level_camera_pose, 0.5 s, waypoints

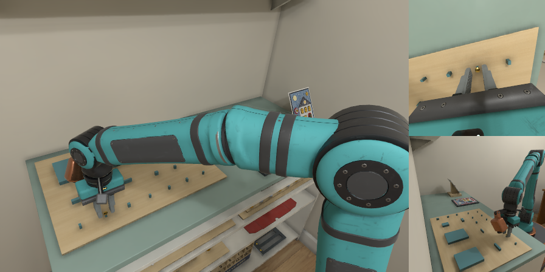R -236 604 497, 0 100 0, -81 0 -59, 24. Camera 1417, 4 55 83, 100 -8 0
R441651374500600500419500441024

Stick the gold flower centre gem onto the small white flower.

R441650374500600500419500441008
